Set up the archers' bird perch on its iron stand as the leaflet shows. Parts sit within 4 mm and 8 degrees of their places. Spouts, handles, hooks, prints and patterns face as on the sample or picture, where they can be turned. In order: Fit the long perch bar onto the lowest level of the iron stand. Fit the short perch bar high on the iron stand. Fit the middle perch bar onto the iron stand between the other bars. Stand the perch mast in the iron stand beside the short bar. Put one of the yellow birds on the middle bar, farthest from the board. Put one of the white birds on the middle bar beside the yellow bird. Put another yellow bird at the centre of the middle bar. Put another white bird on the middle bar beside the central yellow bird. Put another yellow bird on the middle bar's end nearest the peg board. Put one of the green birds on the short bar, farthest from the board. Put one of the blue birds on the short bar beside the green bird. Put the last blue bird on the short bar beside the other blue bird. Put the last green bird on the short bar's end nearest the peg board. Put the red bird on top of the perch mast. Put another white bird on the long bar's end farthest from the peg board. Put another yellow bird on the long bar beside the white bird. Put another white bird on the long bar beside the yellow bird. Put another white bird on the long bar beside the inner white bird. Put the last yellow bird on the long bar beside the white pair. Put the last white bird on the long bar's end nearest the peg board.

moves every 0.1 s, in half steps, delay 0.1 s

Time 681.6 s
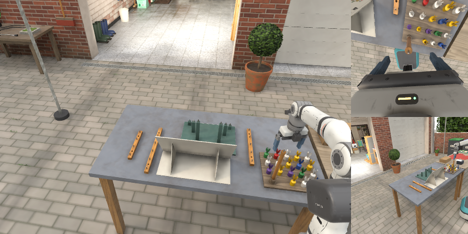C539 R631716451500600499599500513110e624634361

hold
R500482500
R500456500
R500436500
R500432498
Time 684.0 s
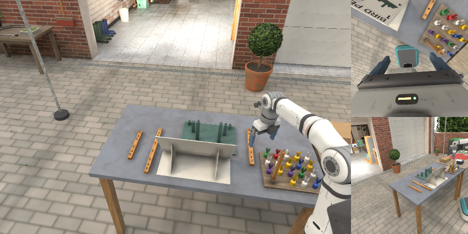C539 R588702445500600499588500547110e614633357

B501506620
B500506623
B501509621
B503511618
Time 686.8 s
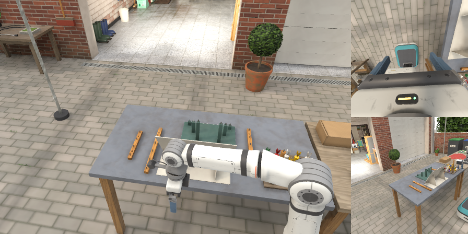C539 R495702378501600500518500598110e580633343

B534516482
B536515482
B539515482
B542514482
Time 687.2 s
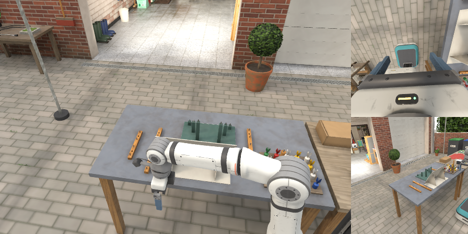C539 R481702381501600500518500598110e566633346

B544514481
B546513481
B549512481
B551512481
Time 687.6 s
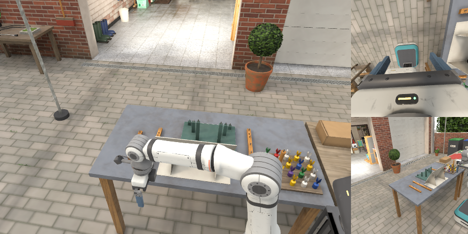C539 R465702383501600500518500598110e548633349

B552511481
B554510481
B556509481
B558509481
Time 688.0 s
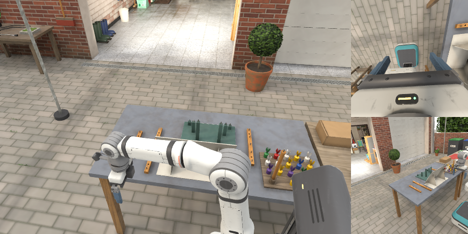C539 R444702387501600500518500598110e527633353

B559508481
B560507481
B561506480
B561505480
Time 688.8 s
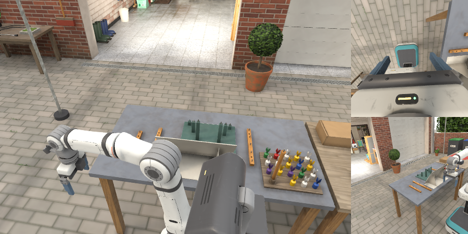C539 R393702397501600500518500598110e479633362

B563501480
B563500480
B563499480
B562498482
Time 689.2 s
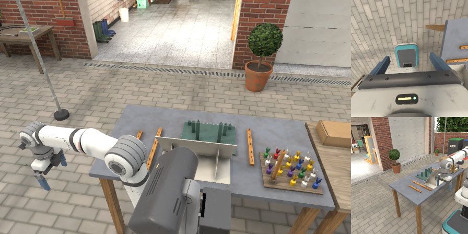C539 R371702402501600500519500598110e454633367

R502500498 B561498483
R500500498 B560497486
B560496488
B558496490
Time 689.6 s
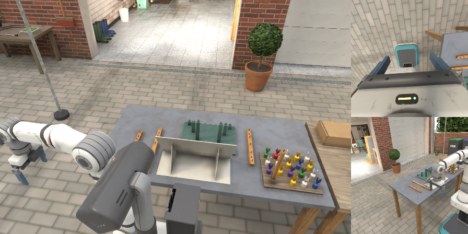C539 R348702408501600500521500598110e430633372

B557496494
B555496497
B554496499
B551496502
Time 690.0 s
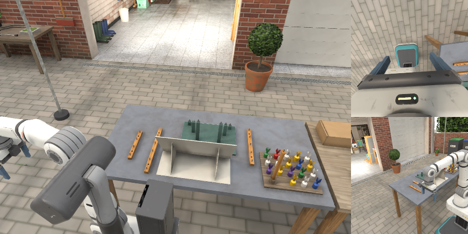C539 R325702416501600500523500597110e409633377

B550496505
B547496507
B545496509
B543496510
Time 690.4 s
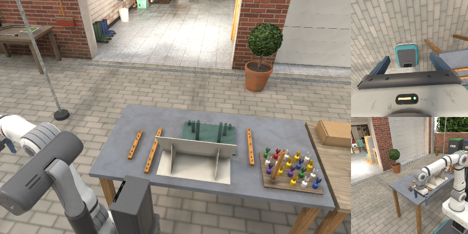C539 R308702421501600500524500597110e390633382

B541497511
B538497512
B535497512
B532497512
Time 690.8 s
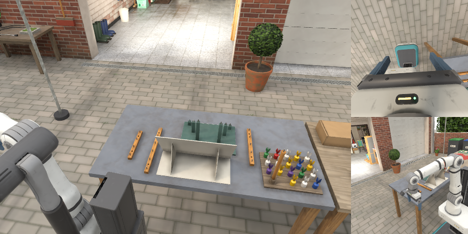C539 R293702425501600500524500597110e375633386

B529498512
B527498512
B524498512
B521498512
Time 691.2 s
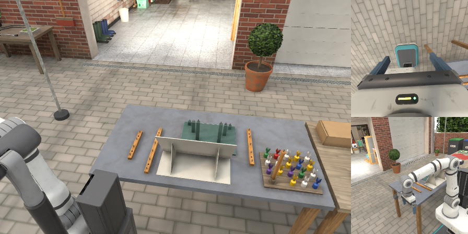C539 R282702428501600500524500597110e365633388

B517498512
B514498512
B511498512
B508498511
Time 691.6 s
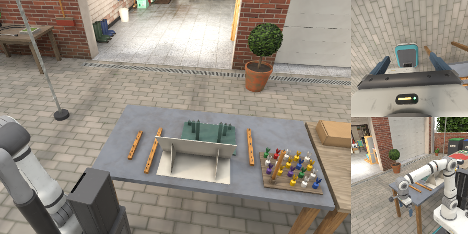C539 R276702429501600500524500597110e359633390

hold
hold
B502499505
B505499502
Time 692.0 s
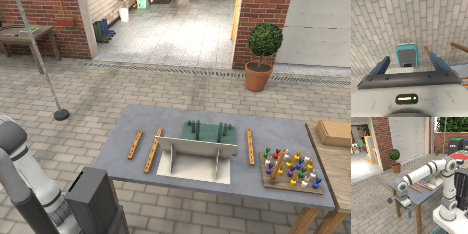C539 R274702429501600500523500597110e358633390

B507500499
B509500495
B511499491
B513499486
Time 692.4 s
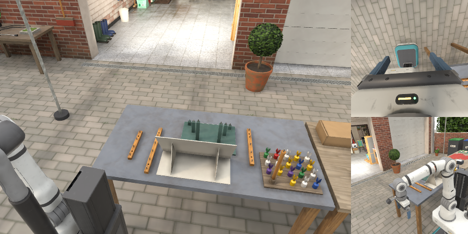C539 R271702430501600500523500597110e355633391

B516499483
B518499481
B521499479
R500500502 B523499478
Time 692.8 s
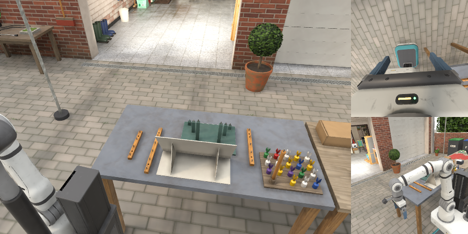C539 R267702436501600500527500596110e348633394

B525498477
B527498477
B529498477
B532498478
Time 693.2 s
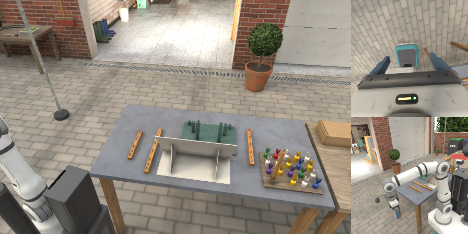C539 R261702446501600500533500594110e339633399

B533498476
B536498473
B537497470
B540497468
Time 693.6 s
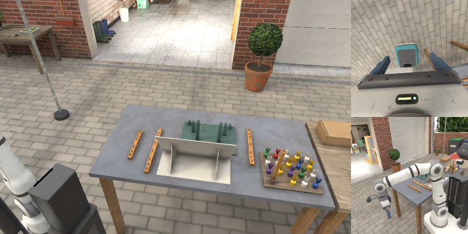C539 R253702459501600500540500592110e327633406

B541497465
B544496465
B545496463
B546496462
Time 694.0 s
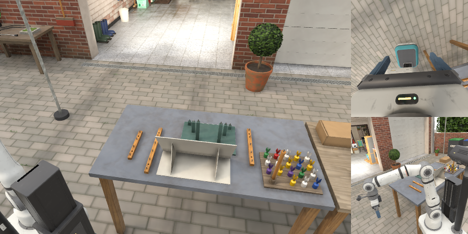C539 R244702478501600499550500587110e313633417

B548495462
B550495460
B552494460
B553494458
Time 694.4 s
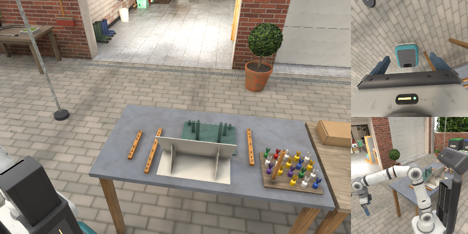C539 R238702496501600499558500581110e299633430

R502500500 B555494457
B556493456
B557493456
B558493455
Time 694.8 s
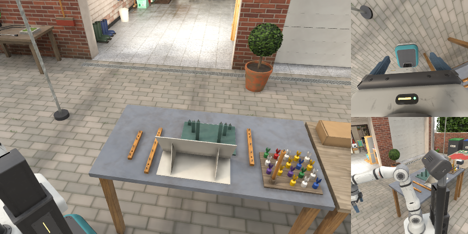C539 R233702520501600499568500573110e285633447

B560492455
B561492453
B563491452
B563491451
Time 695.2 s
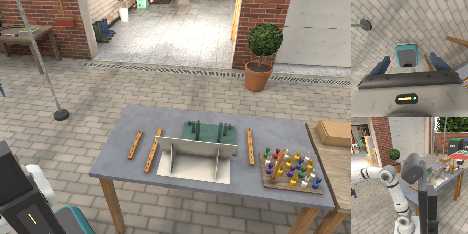C539 R230702549501600499578500563110e272633466

B564490451
B564490449
B565489448
B565488447
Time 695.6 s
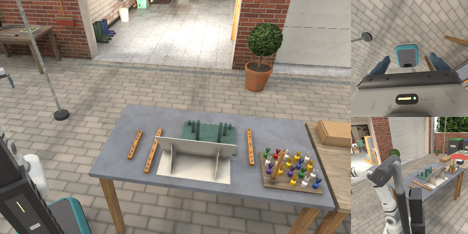C539 R230702573500600499585500553110e261633489

B565487447
B565487448
B565487450
B565486449
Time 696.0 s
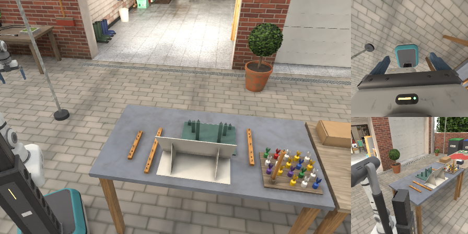C539 R236702604500600499592500538110e253633513

B565485448
B564485448
B564484449
B563483448
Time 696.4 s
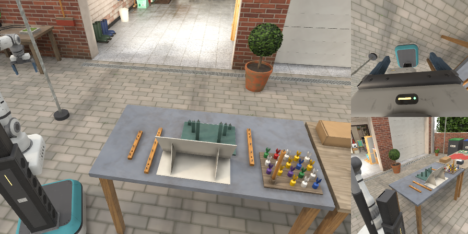C539 R243702628500600499597500526110e248633539

B563482449
B562482450
B561481450
B560480450
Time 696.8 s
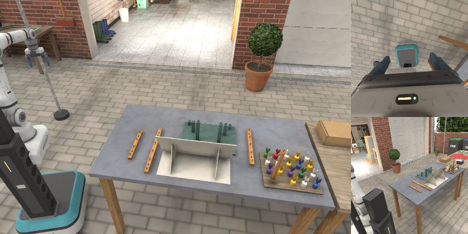C539 R257702657500600499599500510110e248633565

B559479451
B557479452
B556478453
B555477454
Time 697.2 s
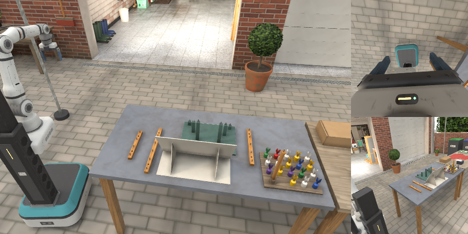C539 R270702676500600499600500498110e250633589

B554476455
B553475456
B551475457
B549474458
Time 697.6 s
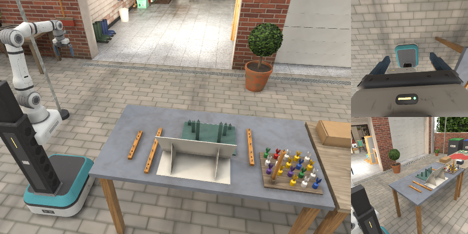C539 R287702696500600499599500486110e256633611

B549473460
B548472462
B547472463
B546472465
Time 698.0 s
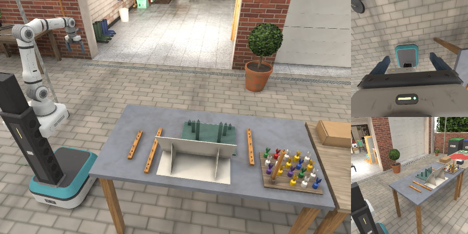C539 R304702710500600499596500474110e263633630

B545471467
B544471469
B543470470
B542470473
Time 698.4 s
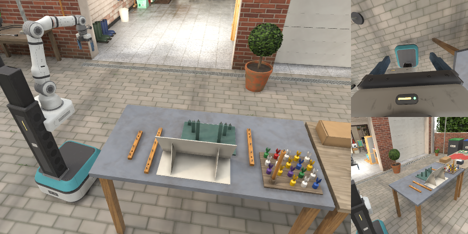C539 R320702721500600499593500464110e271633645

B540470474
B539469477
B538469480
B537469482
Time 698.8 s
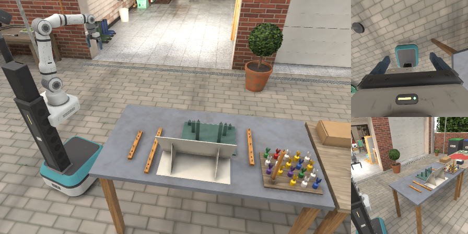C539 R337702730499600499589500455110e279633657

B535469484
B533469486
B531469488
B529469490
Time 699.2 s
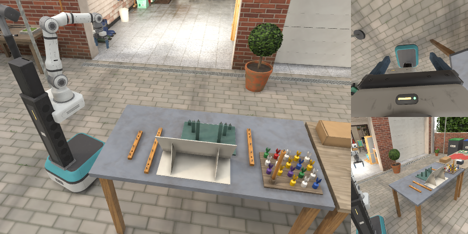C539 R348702735499600499586500449110e286633667

B526469492
B523469494
B520468498
B518468500
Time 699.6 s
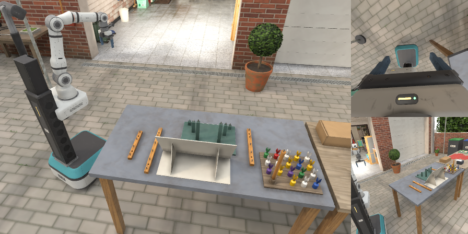C539 R357702738499600499583500445110e291633673

B515468503
B513468505
R498500500 B511468508
B508467510
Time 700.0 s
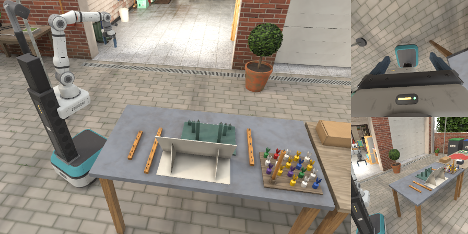C539 R361702740499600499582500443110e294633676

hold
hold
hold
hold
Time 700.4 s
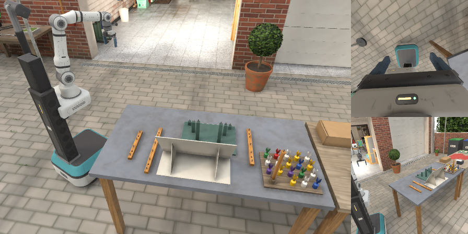C539 R360702741499600499583500444110e294633677

hold
hold
hold
B500500500
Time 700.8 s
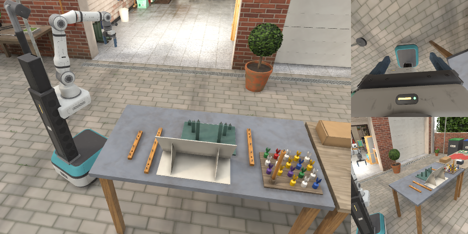C539 R360702741499600499583500444110e294633677

B501500499
B505500496
B510500494
B513500490
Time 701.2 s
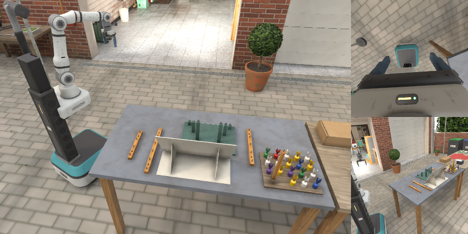C539 R361702742499600499583500444110e295633677

B516500485
B518499481
B521499478
B524499476
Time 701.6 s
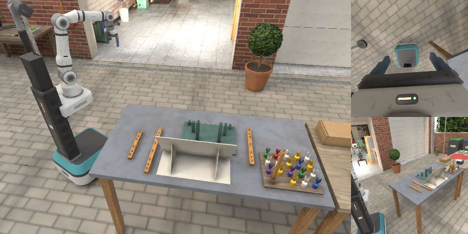C539 R368702744499600499580500440110e299633682

B527499475
B529499473
B532498471
R502500498 B535498469
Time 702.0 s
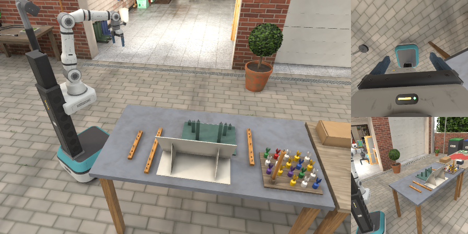C539 R382702746499600499576500435110e308633689

B537498468
B540498465
B543497462
B545497459
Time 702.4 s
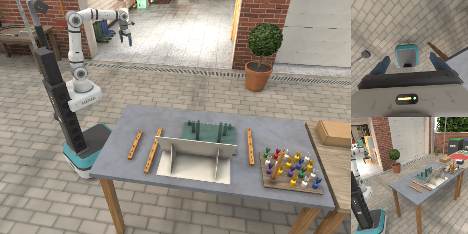C539 R397702747499600499570500429110e321633699

B547497457
B550496454
B552495452
B553495450
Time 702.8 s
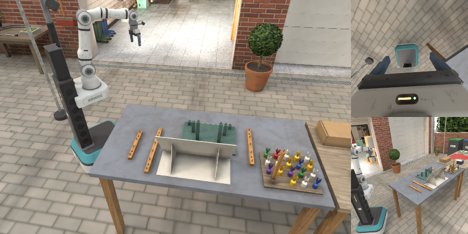C539 R419702748499600500561500421110e338633708

B555494450
B557494452
B558494451
B560493450
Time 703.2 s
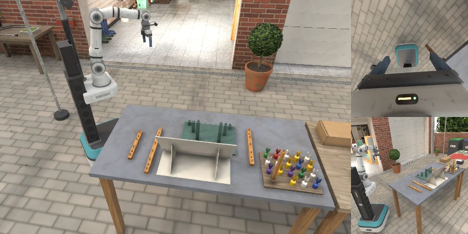C539 R447702743499600500547500412110e359633717

B561493449
B562493448
B562492447
B563491446
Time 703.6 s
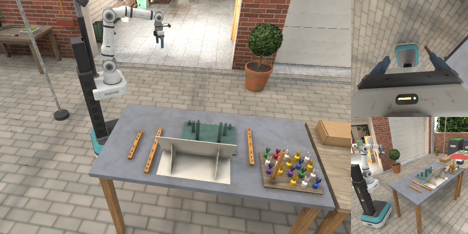C539 R474702736499600500534500406110e382633723

B563491444
B563490443
B563489444
B562489444
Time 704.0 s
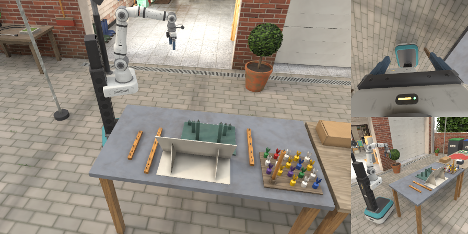C539 R501703724499600500519500402110e408633725

B562487445
B561487445
B560486446
B559485447
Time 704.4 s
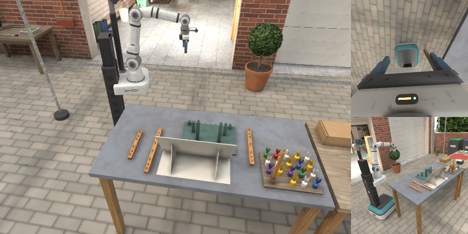C539 R524702708499600500503500400110e433633724

B558484448
B556484447
B555482448
B554481450
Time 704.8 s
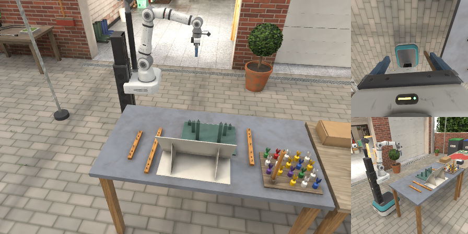C539 R542702693499600500491500400110e457633719

B551481452
B549480455
B548478459
B547478459
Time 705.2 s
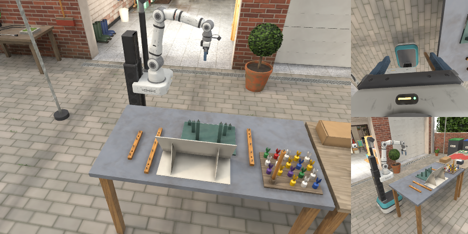C539 R560702672499600500476500403110e477633712

B546477460
B544477462
B542476465
B540476469
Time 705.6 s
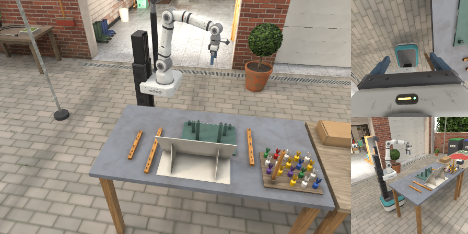C539 R571702654499600501464500407110e493633704

B538476472
B536475474
B534475478
B532475482
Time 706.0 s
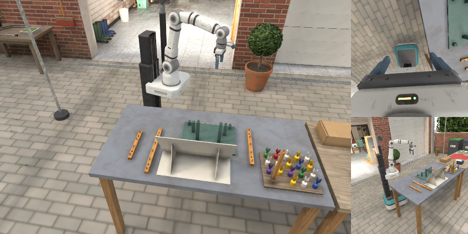C539 R577702642499600501457500410110e504633697

B529475485
B527474488
B524474492
B521474495
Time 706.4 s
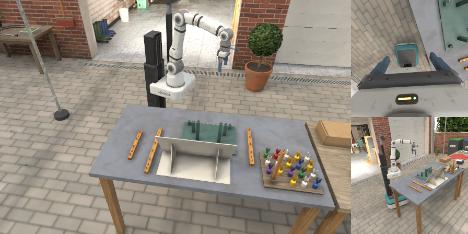C539 R581702631499600501451500413110e512633691

B517474499
B514473504
B510473507
hold
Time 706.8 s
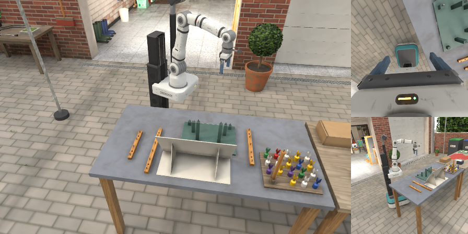C539 R583702626499600501448500414110e515633689

R500498502
hold
hold
hold
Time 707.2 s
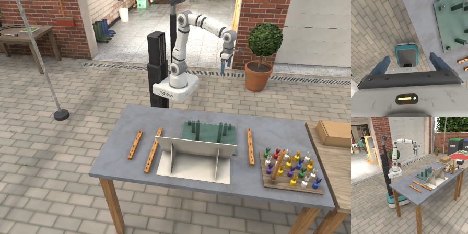C539 R584702626499600501449500414110e515633689

hold
R486506486500504500460 B500500500
R469514471500510498460
R442524450498516496460
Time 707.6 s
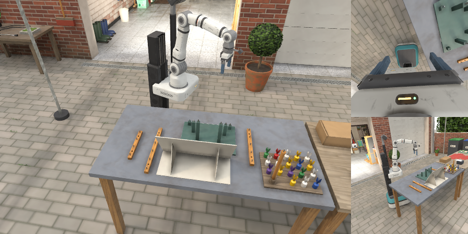C539 R580704624499600501447500415107e514633689

R430532436498520496460
R422540426496522498460
R418540425496524496460
R418540427496524496462
